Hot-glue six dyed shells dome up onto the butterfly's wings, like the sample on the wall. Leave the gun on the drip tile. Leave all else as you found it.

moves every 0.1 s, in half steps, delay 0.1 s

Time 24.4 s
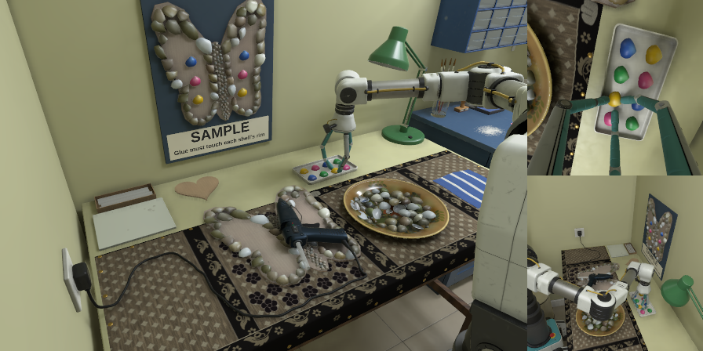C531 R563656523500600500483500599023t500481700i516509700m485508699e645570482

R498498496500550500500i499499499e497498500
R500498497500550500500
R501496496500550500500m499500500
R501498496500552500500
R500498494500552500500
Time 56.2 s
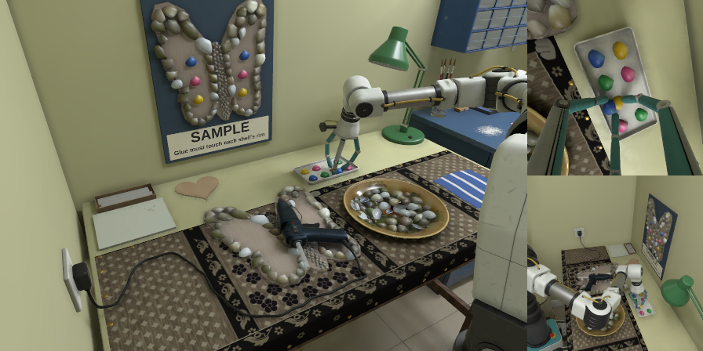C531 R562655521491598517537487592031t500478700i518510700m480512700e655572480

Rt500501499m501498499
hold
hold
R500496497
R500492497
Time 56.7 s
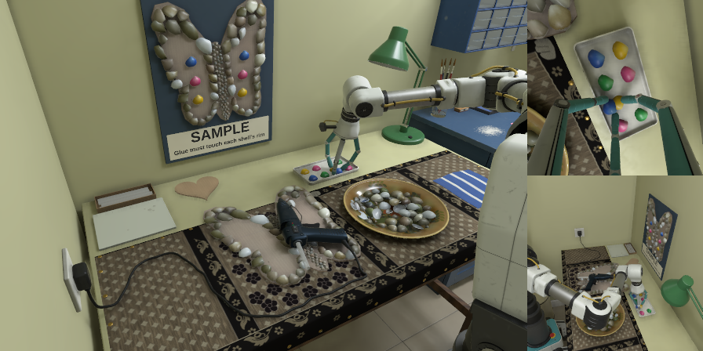C531 R562655521491598517537487592030t500479699i517510699m480512699e655572480

R498490499
R500486500
R499482502
R499476502
R498470499
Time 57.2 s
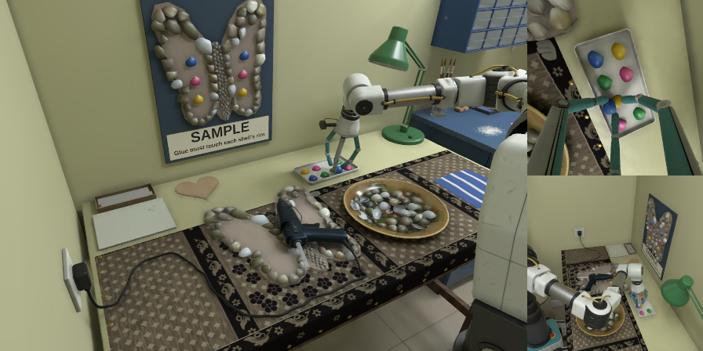C531 R561653521491598517537487592030t500479699i517510699m480512699e655572480

R498468499
R500474497
hold
R500490497
hold
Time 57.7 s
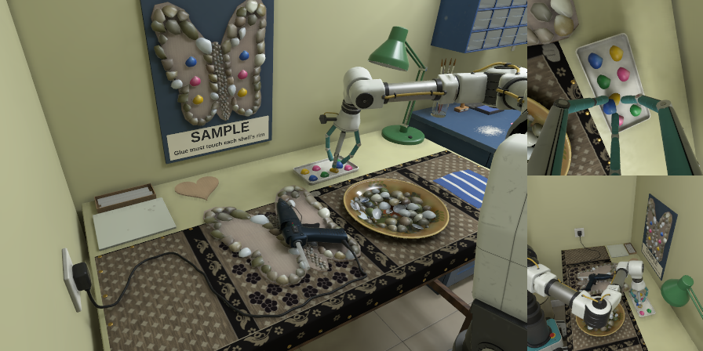C531 R561649521491598517537487592030t500479699i517510699m480512699e655570480

hold
hold
R497482495500498500500e502488501
R492464491500496500500
R484444481502492501500
R474436469500488500500
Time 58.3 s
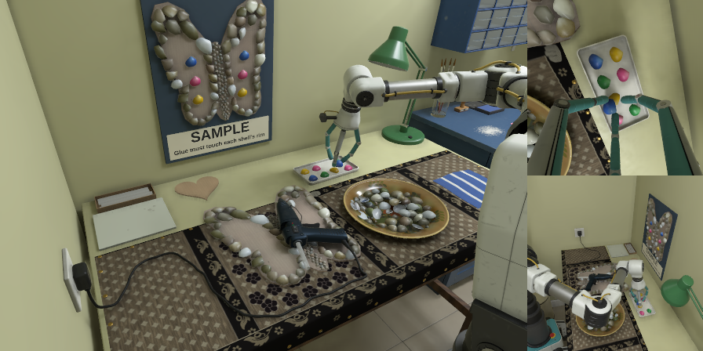C531 R561647521491598517536487592030t500479699i517510699m480512699e655569480

R456442449500484500500
R437454432499480502500
R423472415499476502500
R416486407499474502500e448504511
R412494403499474502500e440504512
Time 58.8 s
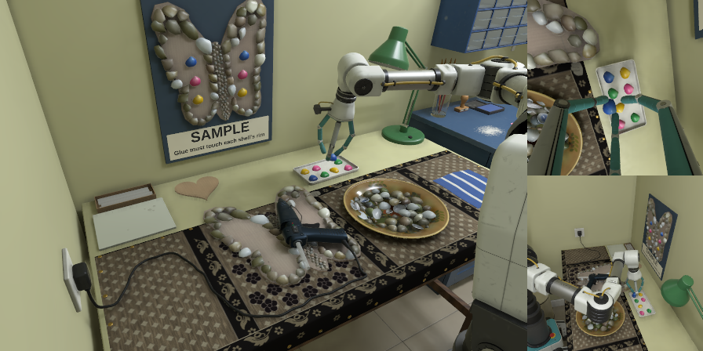C531 R551637511488598516526488596030t500479699i517510699m480512699e650567482

R410496402500474503500e436504511
R410496402500474503500
R410496402500474503500
R410498402499472502500
R409498401499472502500
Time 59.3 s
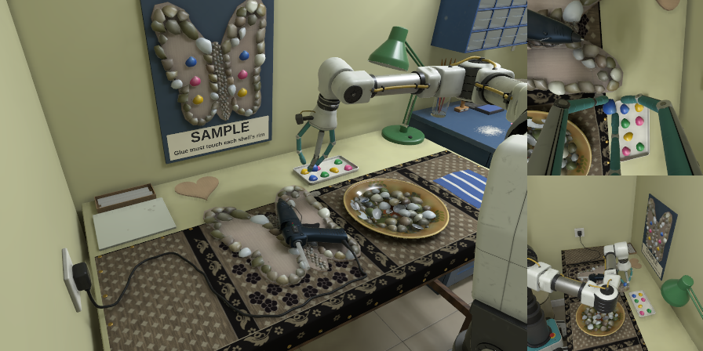C531 R533636492485598513508488599030t500479699i517510699m480512699e636568484

R409498401499472502500e415508498
R409498401500474503500e415504495
R410496402500474503500
R410498402499474504500
R410498402499474504500
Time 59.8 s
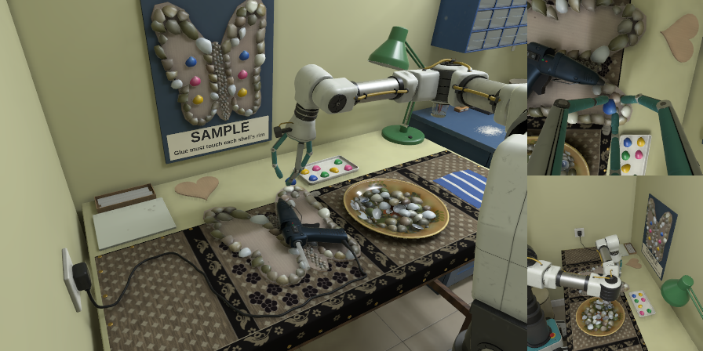C531 R515636473481598510489488599030t500479699i517510699m480512699e618569483

R410502402499472504500
R415506406500472503500e409508477
R421510414499474502500e416506475
R432512426499478502500
R443514438500480503500
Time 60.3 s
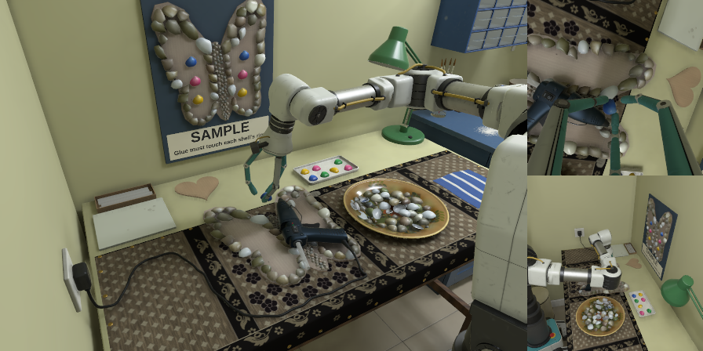C531 R497637454478598505471489595030t500479699i517510699m480512699e599571479

R456514449500484503500
R467510461500488503500
R481506476
R490502487500496500500
hold
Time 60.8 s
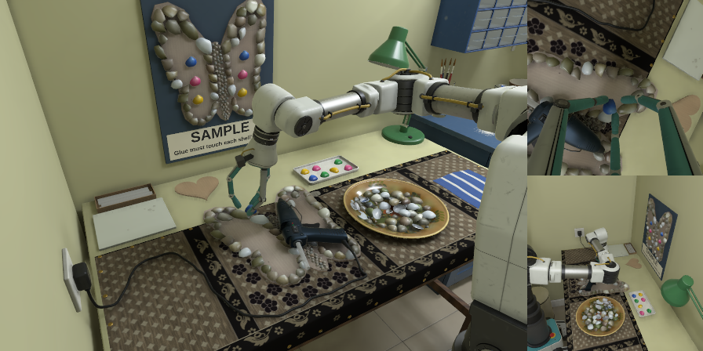C531 R488640444477597503462489592030t500479699i517510699m480512699e590573475

hold
hold
R501510498
R501526498
R503542497
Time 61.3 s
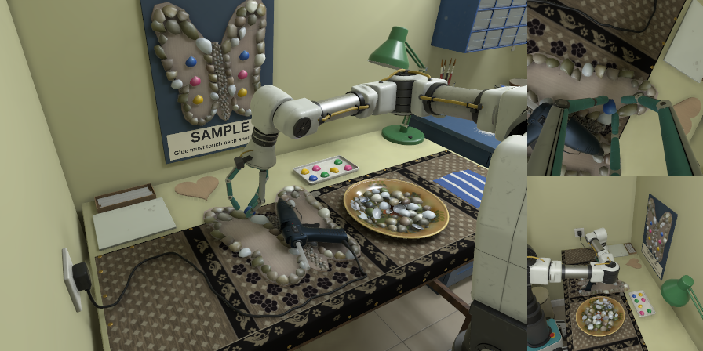C531 R488641444477597502461489591030t500479699i517510699m480512699e590573475

R501548496
R502548494501502498500
R501544496e500520494
R501536496e500514497
R501528496
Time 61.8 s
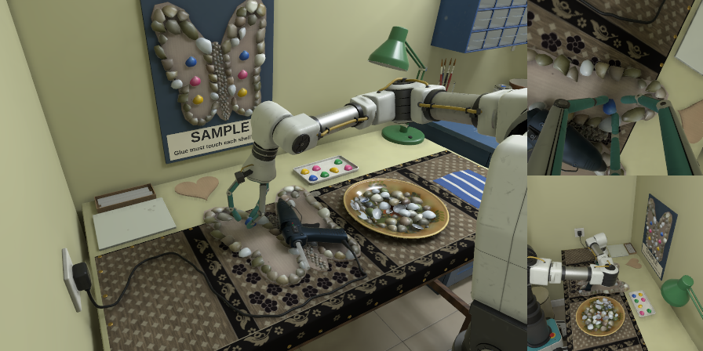C531 R488651443478597503461489592030t500479699i517510699m480512699e590578474

R500520497
R500516497
hold
hold
hold
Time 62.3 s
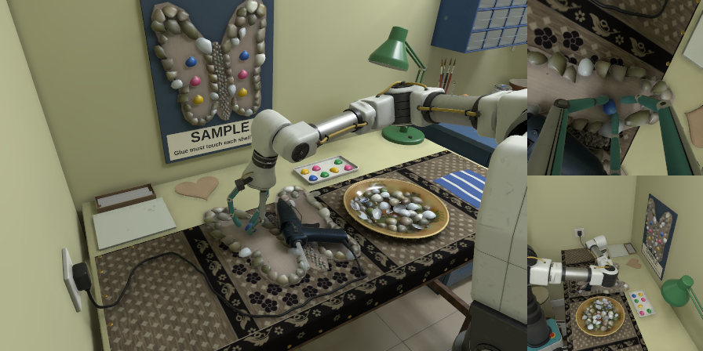C531 R488655443478597503461489592030t500479699i517510699m480512699e590580474

hold
Rm500499500
Rt500499500m500500501
Ri501501500m499501500
Rt500498500i502501500m499501500
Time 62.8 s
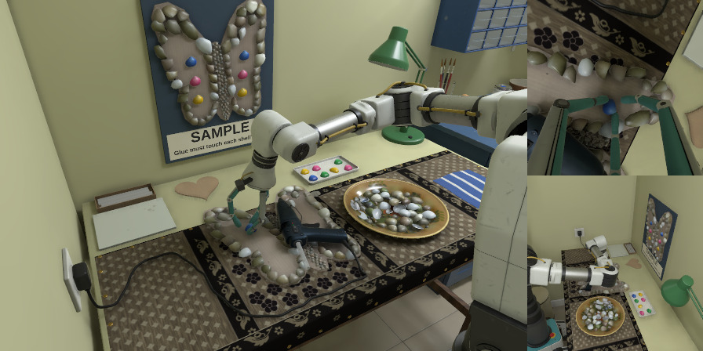C531 R488655443478597503461489592031t500478699i517510699m480512700e590580474

Rt500495500i506503500m496502499
Rm497501500
hold
hold
R500494497i501501500
R500486497
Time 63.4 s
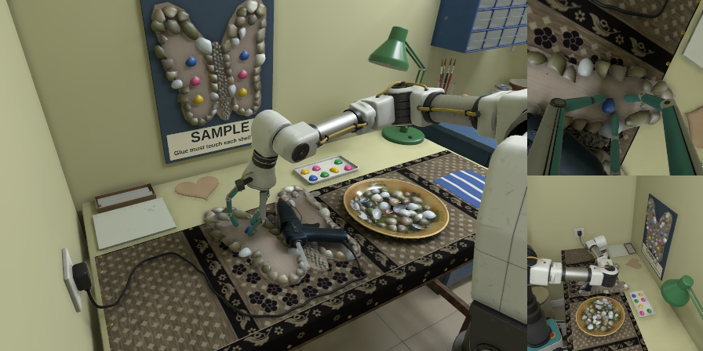C531 R488655443478597503461489592041t500473699i523513699m476514699e590580474

R500472497
R501454498
R501452498
hold
hold
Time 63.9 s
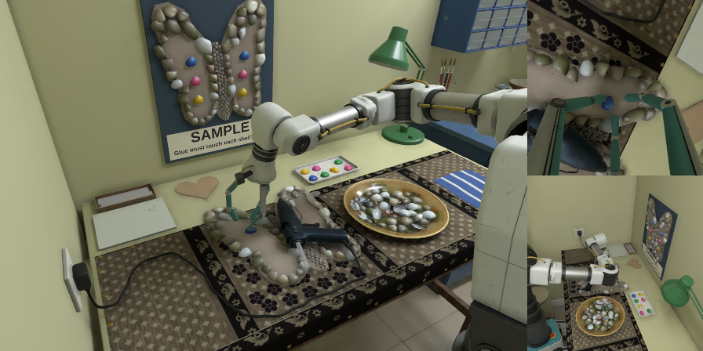C531 R488648443478597503461488592042t500473699i524514699m476514699e590577474

hold
R500496497
hold
R500494497t500502500i498499500m502499500
R503478503t500504500i496498500m504498500
R509460511t500504500m504498500
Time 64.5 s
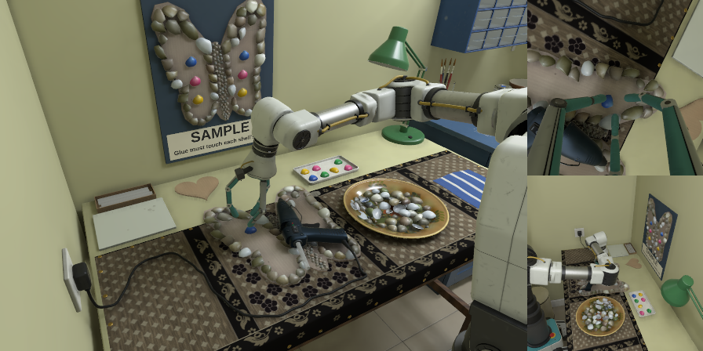C531 R488647443478597503461489592039t500474699i523513699m477513699e590577475

R522440532500498497500t500503500i497498500m503498500e521462515
R538436554500498494500t500506498i492496498m508495497e539456523
R556448579499498492500t500501500i499500500m501500500e559460527
R568468598499498492500t500504499i495497499m506497499e573474529
R578486612499496492500t500498501i503501501m497502501e582482528
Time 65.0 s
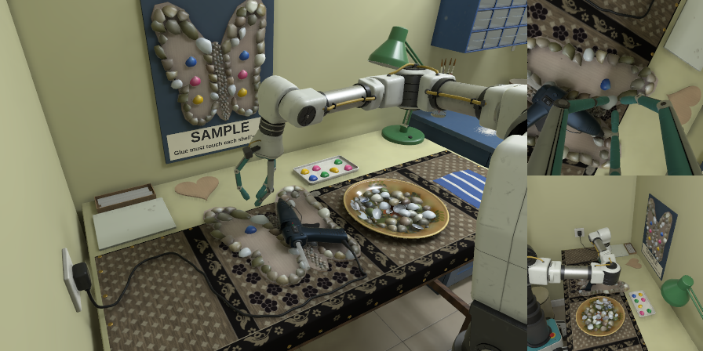C531 R495637453481598502460490591026t500480699i516510698m484509698e595571478

R581494617499496492500
R583496619499496492500i503502501m496502501
R583496619499498489500
R584496617499498489500
R583498619501498490500e563486509
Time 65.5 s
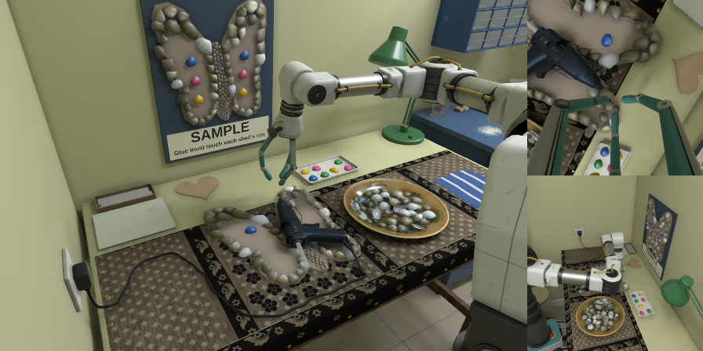C531 R511636477486599501458493590030t500479699i518511699m482511699e612568483

R583498619501496490500e560486507
R583496619501496490500e554486504
R583498619501496490500e547490504
R581502617499498492500e540494503
R581516614499498492500e530498502
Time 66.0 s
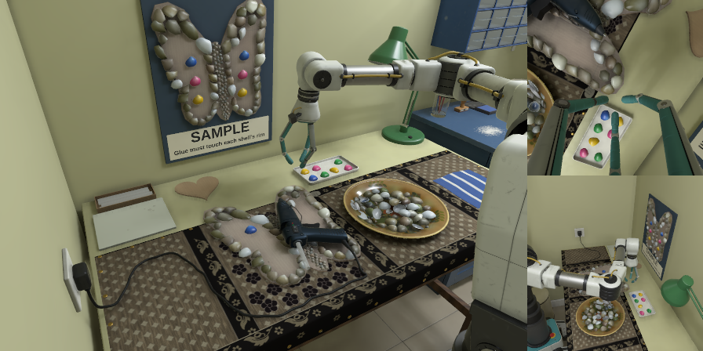C531 R528636501493600501455496589030t500479699i518511699m482511699e623565484

R578530609499498492500
R570546597501496490500
R557554581
R543550561502498494500
R530540542
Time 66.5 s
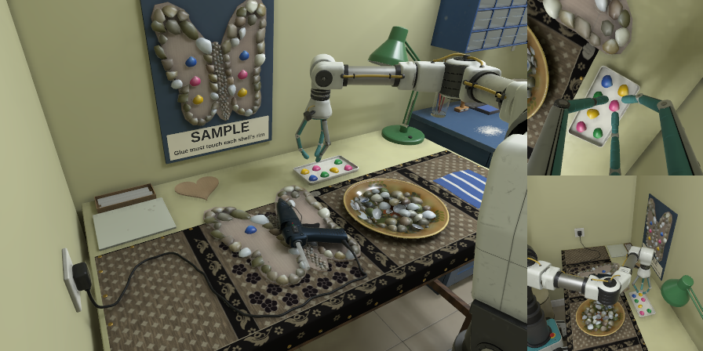C531 R543644522498600499453500588030t500479699i518511699m482511699e628566484

R519524521
R508510509501500498500
hold
hold
hold
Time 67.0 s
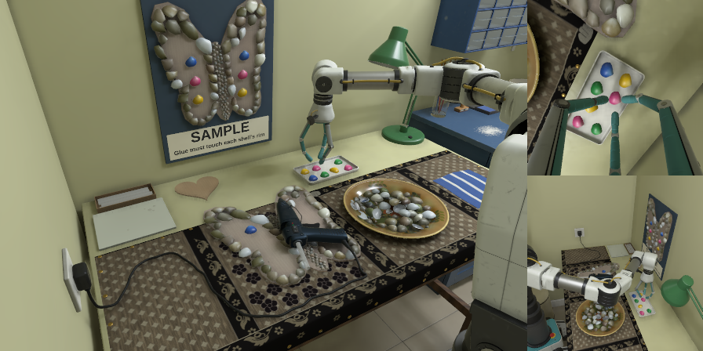C531 R546649526500600500453500588030t500479699i518511699m482511699e628568484

R500512497500498500500
R500526497500496500500
R501534498
R501530498
R500522497
